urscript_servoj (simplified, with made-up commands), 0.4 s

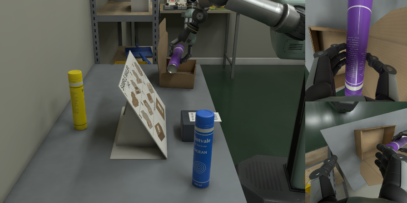R joints 121 52 -116 92 -71 39 43, 560 -255 205, -2 44 -90, -2 90 44, 99, tips 0 -59 145, 23 58 147, 0 58 147, -23 58 147. L joints 112 12 -106 100 -82 -8 2, 594 46 152, 45 13 -88, 89 7 46, 45, tips 0 32 144, 23 -31 147, 0 -31 146, -23 -30 147. Torso joints 652. Base. Camera 378 1672 624, 19 -89 -40, -98 -20 -1
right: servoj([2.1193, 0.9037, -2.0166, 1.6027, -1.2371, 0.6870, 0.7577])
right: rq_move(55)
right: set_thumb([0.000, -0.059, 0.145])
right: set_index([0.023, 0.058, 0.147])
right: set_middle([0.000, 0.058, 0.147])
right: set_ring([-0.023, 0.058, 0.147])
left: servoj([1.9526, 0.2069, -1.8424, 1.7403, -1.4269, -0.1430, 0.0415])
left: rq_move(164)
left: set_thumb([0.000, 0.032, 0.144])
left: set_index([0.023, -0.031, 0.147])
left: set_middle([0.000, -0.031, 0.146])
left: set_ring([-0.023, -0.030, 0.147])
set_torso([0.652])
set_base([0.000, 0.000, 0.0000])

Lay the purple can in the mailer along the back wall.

right: servoj([2.1169, 0.9028, -2.0144, 1.6071, -1.2341, 0.6837, 0.7637])
right: rq_move(54)
left: servoj([1.9534, -0.1875, -2.0283, 1.3928, -1.4000, -0.1096, 0.0922])
left: rq_move(194)
left: set_thumb([0.000, 0.000, 0.132])
left: set_index([0.023, -0.011, 0.142])
left: set_middle([0.000, -0.013, 0.142])
left: set_ring([-0.023, -0.011, 0.142])
set_torso([0.653])
